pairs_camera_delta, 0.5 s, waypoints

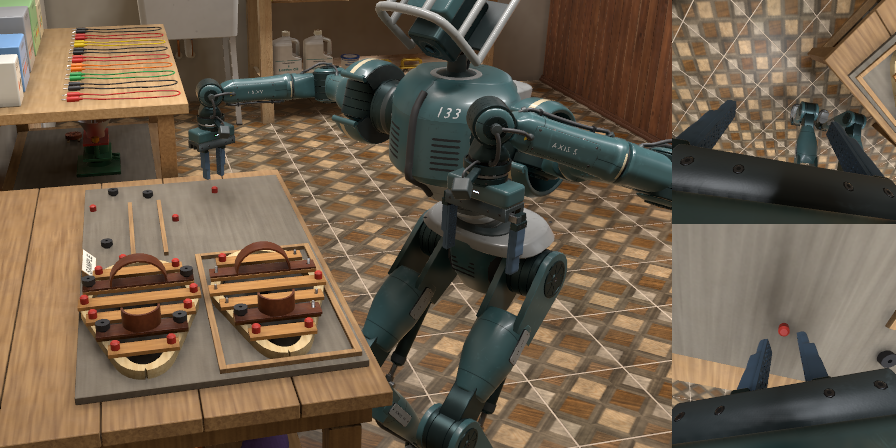R -312 -131 2222, -1 91 41, -73 27 -62, 32. L 220 43 1333, -1 91 41, -69 -30 66, 110. Base. Camera 855, 0 -91 -41

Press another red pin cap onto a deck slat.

R: position x=+0 y=+22 z=+10 rotation rx=+0.0 ry=-0.5 rz=-0.2 | L: position x=+0 y=+0 z=+0 | base forward=+0 left=+0 turn_left=+0.0
